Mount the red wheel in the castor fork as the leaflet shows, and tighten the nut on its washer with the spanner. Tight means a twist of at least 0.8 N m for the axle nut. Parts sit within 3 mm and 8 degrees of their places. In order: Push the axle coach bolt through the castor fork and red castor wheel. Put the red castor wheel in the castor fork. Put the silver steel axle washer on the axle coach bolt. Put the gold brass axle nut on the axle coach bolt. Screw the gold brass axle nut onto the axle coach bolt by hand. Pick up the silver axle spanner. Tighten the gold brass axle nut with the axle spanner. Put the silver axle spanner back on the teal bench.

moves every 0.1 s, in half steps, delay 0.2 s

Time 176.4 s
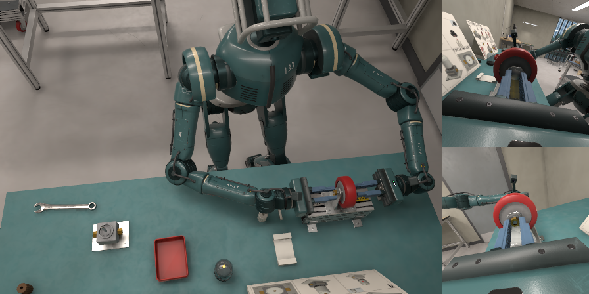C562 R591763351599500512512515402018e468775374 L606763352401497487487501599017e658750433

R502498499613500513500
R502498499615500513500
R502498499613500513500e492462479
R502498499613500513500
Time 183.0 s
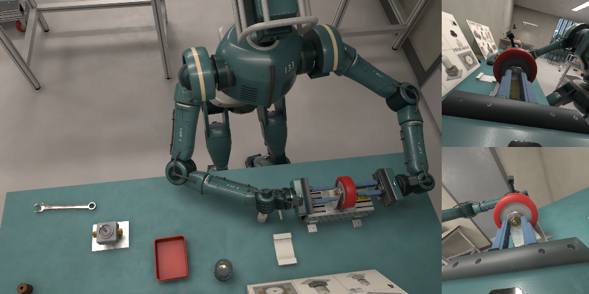C562 R591763351599499512512512402024e469776375 L606763352401497487487501599017e658750433

R500500500408502489500
R500500500451500494500
hold
R502500499498500501500
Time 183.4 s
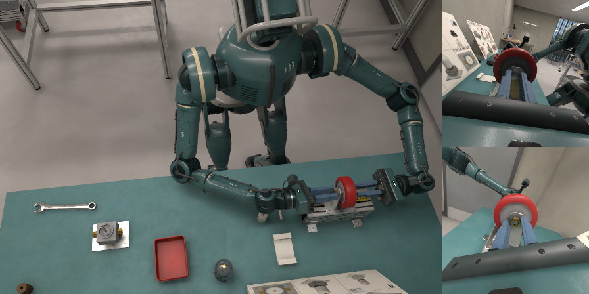C562 R591763351599498512508439421024e472781379 L606763352401497487487501599017e658750433

hold
R500500500
R500500500502500499490
hold
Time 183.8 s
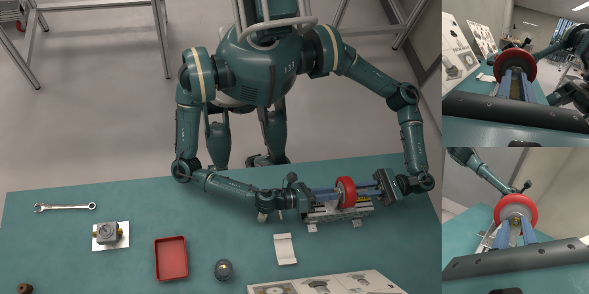C562 R591763351599499512508433426024e472781379 L606763352401497487487501599017e658750433

hold
hold
hold
hold
R501502502521500503500
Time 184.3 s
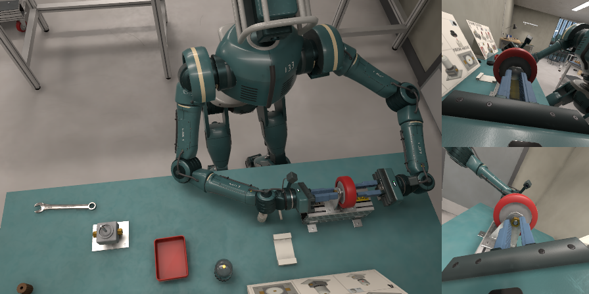C562 R591762351599498512508434425017e472781379 L606763352401497487487501599017e658750433

R501502502565500510497
R501500502601500514500
R500500500614500515500
R500500500615500513500
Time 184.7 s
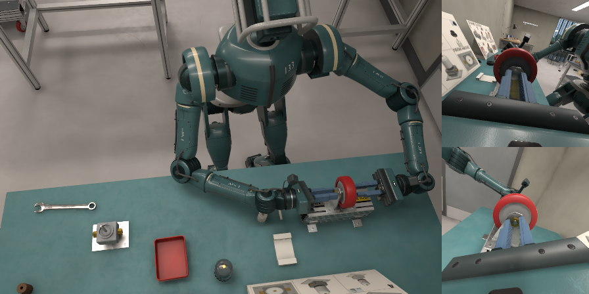C562 R591763351599499512510450414017e472780378 L606763352401497487487501599017e658750433

R500500500615500513500e486468477
R500498500613500511500
R502498499613498511500
R502498499615498513500
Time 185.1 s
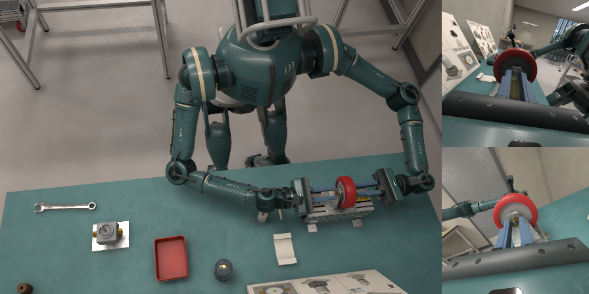C562 R591763351599500511511531406017e468775374 L606763352401497487487501599017e658750433

R502498499615500513500
R502498499613500513500
R502498499613500513500
R502498499613500513500
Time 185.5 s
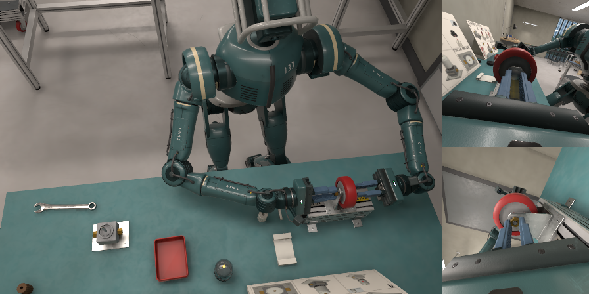C562 R591763351599500512505591460017e466769370 L606763352401497487487501599017e658750433

R502498499613500511500
R502498499613498511500
R502498499613498511500
R502498501615498513500
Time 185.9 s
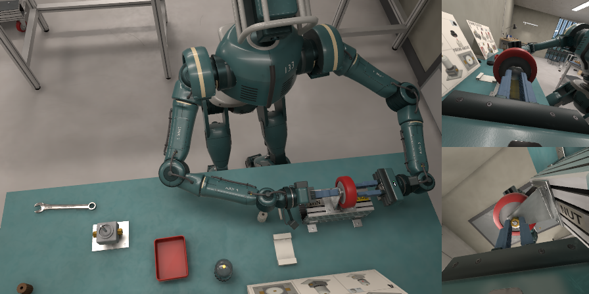C562 R591763351599500511496592540017e465762366 L606763352401497487487501599017e658750433

R502498501615498513500
R502498501613498511500
R502498501613498511500
R503498503613498511500
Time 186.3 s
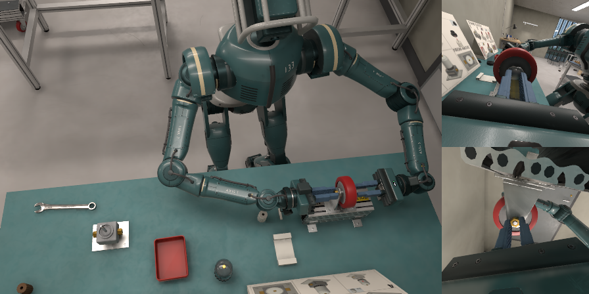C562 R591763351599500511489531594017e464756364 L606763352401497487487501599017e658750433

R503498503613496511500
R503496503613496511500
R503496505615496511500
R503496505615498511500
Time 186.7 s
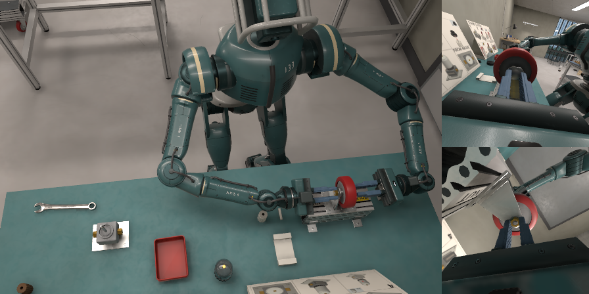C562 R591763351599500511490451587017e465750361 L606763352401497487487501599017e658750433

R503494505613496511500
R503494505612496509500
R503494505614496509500
R503494505614496509500
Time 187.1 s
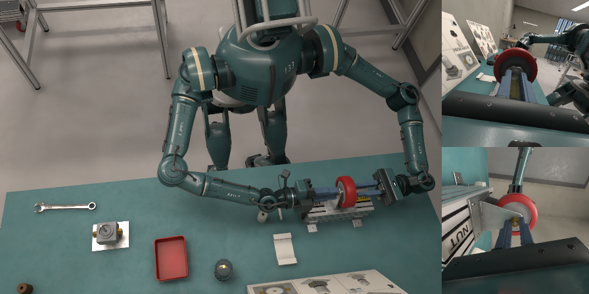C562 R591763350599501511498403522017e466743359 L606763352401497488487501599017e658750433

R503492505612496509500
R503492505591496509500
R503492505551498503500
hold
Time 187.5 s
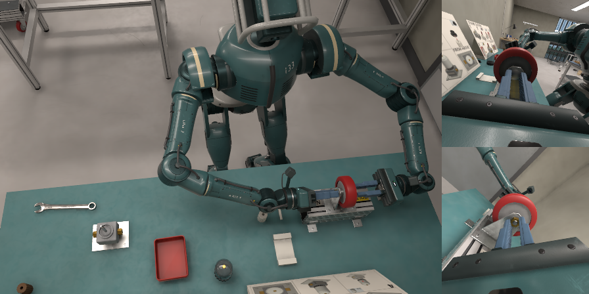C562 R591764350599501511507418443017e468736358 L606763352401497488488501599017e658750433

hold
R500500500500500500500
hold
hold
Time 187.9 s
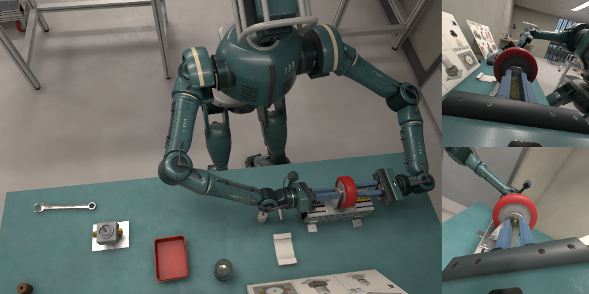C562 R591764350599501511509433426017e468734358 L606763352401497488488501599017e658750433

hold
R500498500500500500508
R501496502498500499500
R503494505497498497500
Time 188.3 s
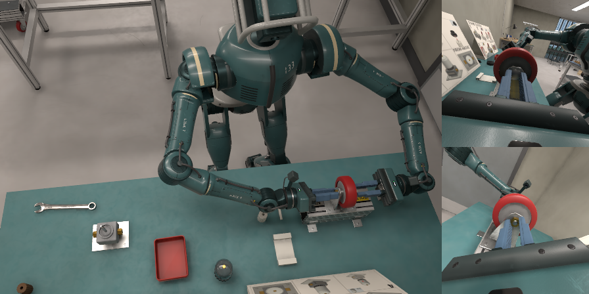C562 R591764350599501511509433426017e468734358 L606763352401497487487501599017e658750433

R503496505e506492498
R502498501498498499500
R500498500465500495500
R500500500420500488500e497520503
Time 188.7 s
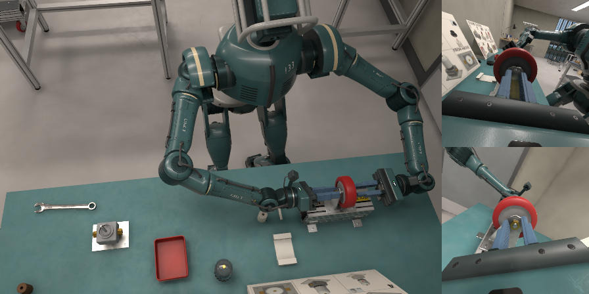C562 R591763351599500511508433427025e469734357 L606763352401497487487501599017e658750433

R498500501393502485500
R500500500384502485500
R499500498385504487500
R499498496387504487500
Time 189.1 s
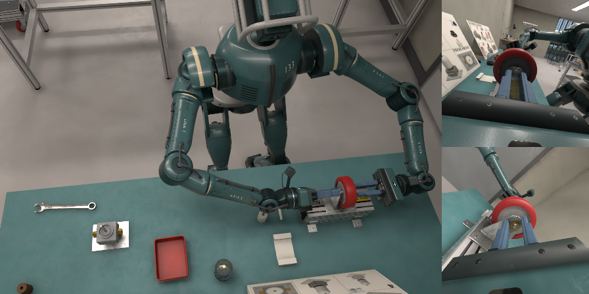C562 R592763351599499513503406466025e468737358 L606762352401497487487501599017e658750433

R498500499387504487500
R498500501387502487500
R501500502387502487500
R500500500387502487500
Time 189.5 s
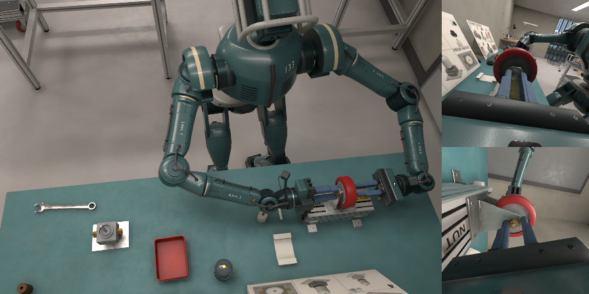C562 R591763351599499513493412546025e466744360 L606763352401497487487501599017e658750433

R500500500387504487500
R498502501386504485500
R498502501387502487500
R500502500387502487500
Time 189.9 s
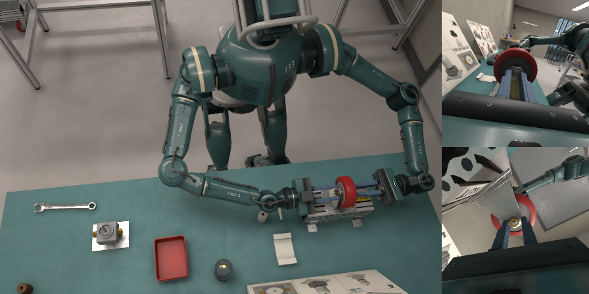C562 R592763351599499513488476596025e465750361 L606763352401497487487501599017e658750433

R500500500387502487500
R500502500389502486500
R500502500387502487500
R500502500387504487500
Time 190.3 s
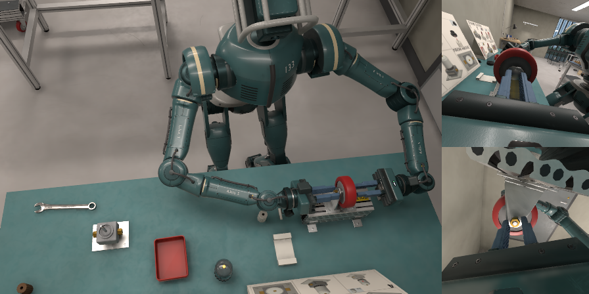C562 R591763351599499513490555583025e465756364 L606763352401497487487501599017e658750433

R500500500387502487500
R500502500389502486500
R500502500389502486500
R500502500387502487500
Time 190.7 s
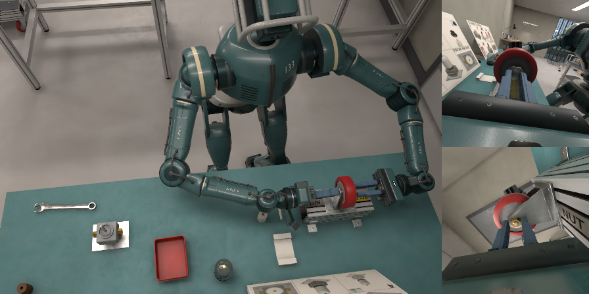C562 R591763351599499513499599515025e465762367 L606763352401497487487501599017e658750433

R500500500387502487500
R500502500387502487500
R499502498387502487500
R500500500387502487500
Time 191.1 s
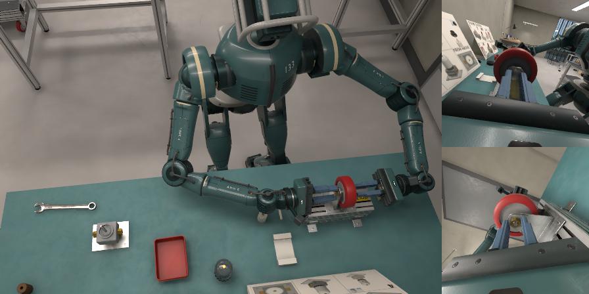C562 R592763351599499513509578438025e467769370 L606763352401497487487501599017e658750433

R500500500387502487500
R500500500387502487500
R500502500387502487500
R498502501389500486500
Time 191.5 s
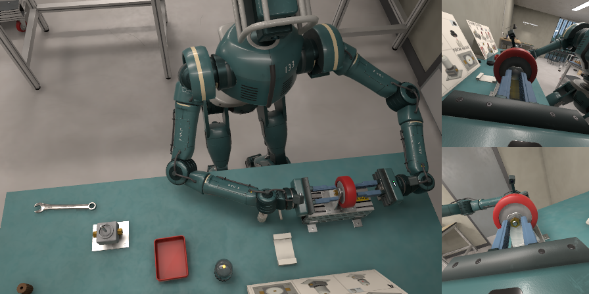C562 R592763351599499513513506401025e470776375 L606763352401497487487501599017e658750433

R500500500419500491500
R500500500464500495500
R500500500
R500500500500500500500
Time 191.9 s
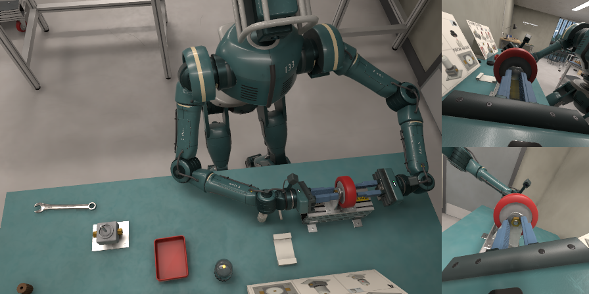C562 R591763351599499513509436423025e472780379 L606763352401497487487501599017e658750433

hold
R500500500
hold
hold
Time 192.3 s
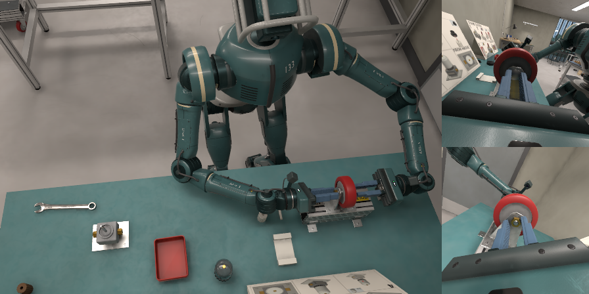C562 R591763351599499513509433426025e473781379 L606763352401497487487501599017e658750433

R500500500500500500490
hold
hold
R501502502
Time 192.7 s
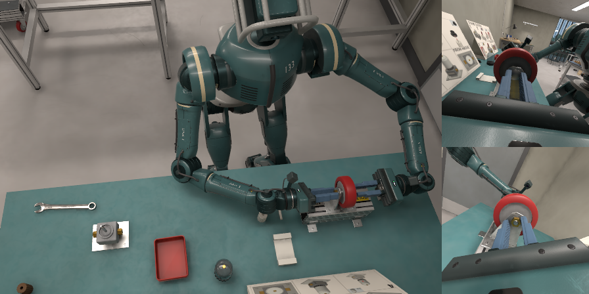C562 R591763351599499513509433426020e473781379 L606763352401497487487501599017e658750433

R501502502511500501500
R501502502552500507497
R501502502595502514500
R501502502614500515500
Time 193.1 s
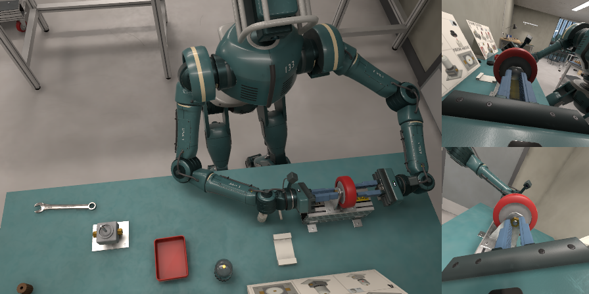C562 R591762351599498512508435424017e472780379 L606763352401497487487501599017e658750433

R500500500615500513500
R502500499615500513500
R502500499615500513500
R502498499615498513500
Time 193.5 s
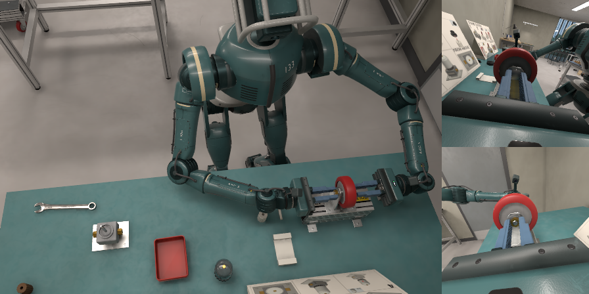C562 R591763351599499511511504401017e469776375 L606763352401497487487501599017e658750433

R502498499613498513500
R502498499613500513500
R502498499613500513500e489462474
R502498499613500513500
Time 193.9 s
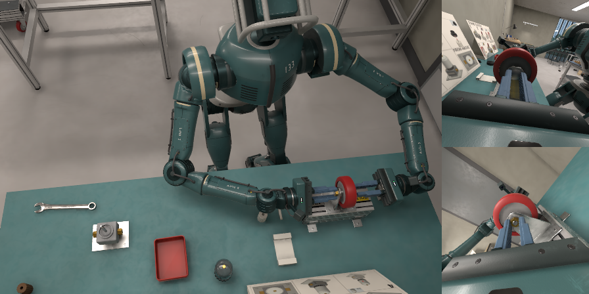C562 R592763351599500512508577437017e467770371 L606763352401497487487501599017e658750433

R502498499615500513500
R502498499613500513500
R502498501613500513500
R502498501613500511500
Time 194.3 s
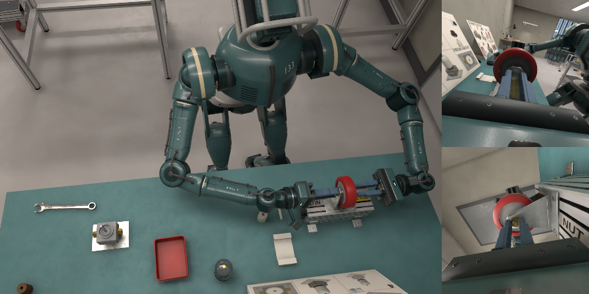C562 R591763351599500512498599514017e465763367 L606763352401497487487501599017e658750433

R502498501615500511500
R502498501615498511500
R502498501613498511500
R502498501613498511500
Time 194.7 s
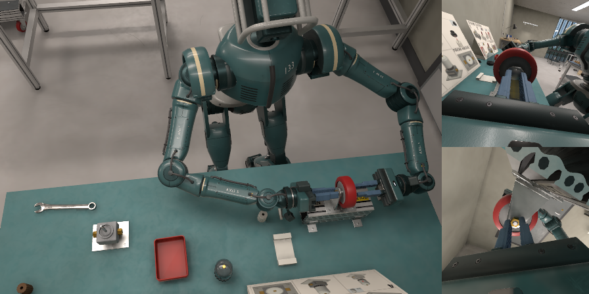C562 R591763351599500511491556582017e464757364 L606763352401497487487501599017e658750433

R503498503613498511500
R503496503613498511500
R503496503613498511500
R503496503613496511500
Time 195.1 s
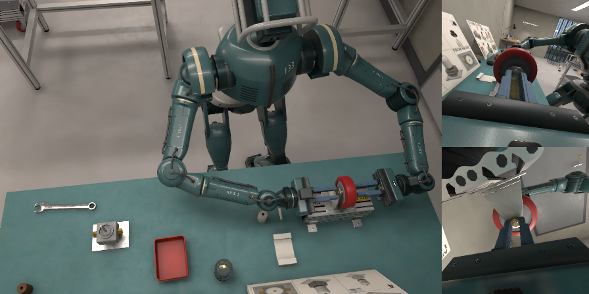C562 R591763351599500511489476597017e465751362 L606763352401497487487501599017e658750433

R505496505615496511500
R505494505615498511500
R503494505612498509500
R505494505612498509500
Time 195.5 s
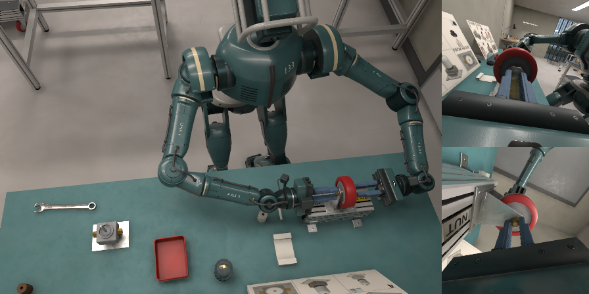C562 R591763350599501511495412547017e465744360 L606763352401498488487501599017e658750433

R505492505614496509500
R505492505614496509500
R505492505603498508500
R505492505563498504500
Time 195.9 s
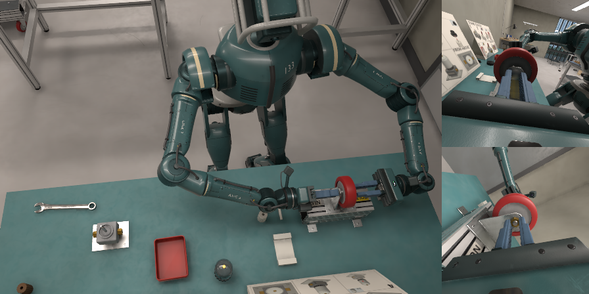C562 R591764350599501511505406467017e467738358 L606763352401498487487501599017e658750433

hold
hold
R500500500500500500500
hold
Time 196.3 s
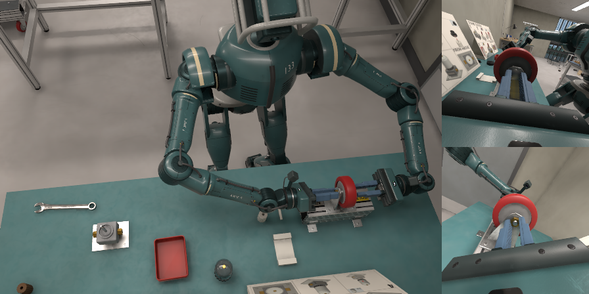C562 R591764350599501511509433426017e469733357 L606763352401497487487501599017e658750433

hold
hold
hold
R502498501499500498508
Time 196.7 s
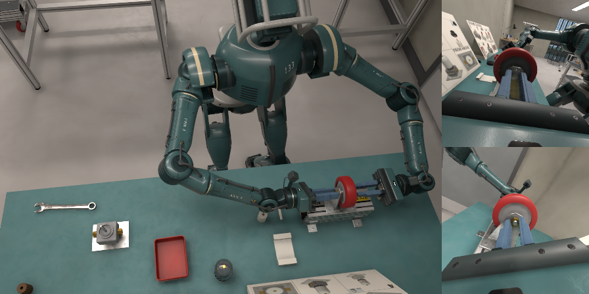C562 R591764350599501511509433426017e469733357 L606763352401497487487501599017e658750433

R503494503
R503492505498498499500
hold
R502500501479500497500
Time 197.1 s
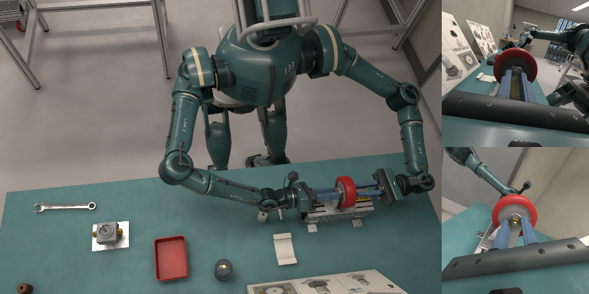C562 R591763351599500511508433426025e469734357 L606763352401497487487501599017e658750433

R500500500435500490500
R500500500399500486500
R499500498384502485500
R499500498385504487500
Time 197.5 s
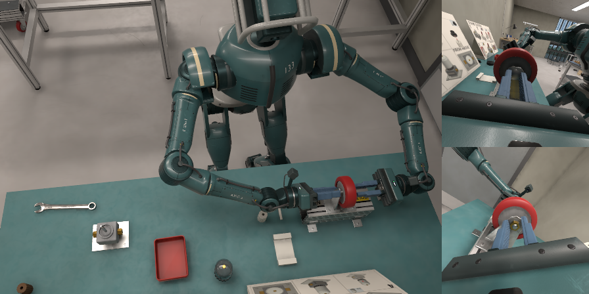C562 R592763351599499512507419442025e469735358 L606763352401497487487501599017e658750433

R499500498387504487500
R499498498387504487500
R498500501387502487500
R498500501387502487500
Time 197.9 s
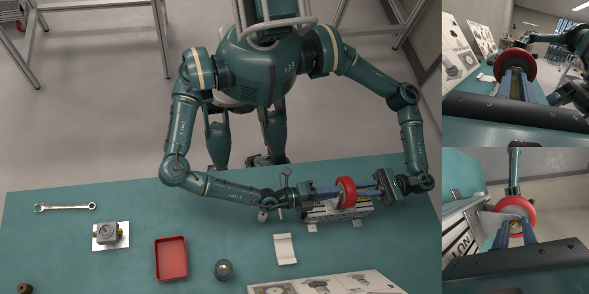C562 R592763351599499512497402521025e467743359 L606763352401497487487501599017e658750433

R500500500387502487500
R500500500387502487500
R500502500387502487500
R500502500387502487500
